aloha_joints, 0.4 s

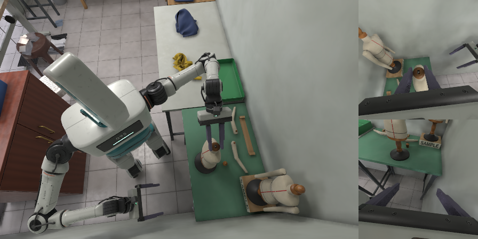R joints 50 51 -67 124 -117 50 2, 428 -36 910, 30 64 -71, 91 -42 0, 128. L joints 113 91 -73 128 -76 78 15, 417 307 1190, 63 -32 -71, -45 -89 0, 38. Torso joints 379. Base. Camera 498 75 1950, -33 21 -92, 58 81 -2
[1.967, 1.589, -1.275, 2.228, -1.321, 1.355, 0.267, 0.30, 0.872, 0.887, -1.174, 2.162, -2.048, 0.877, 0.040, 1.00, 0.379, 0.000, 0.000, 0.000]

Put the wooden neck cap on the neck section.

[1.950, 1.604, -1.287, 2.244, -1.334, 1.330, 0.261, 0.22, 0.873, 0.886, -1.174, 2.161, -2.047, 0.877, 0.039, 1.00, 0.379, 0.000, 0.000, 0.000]
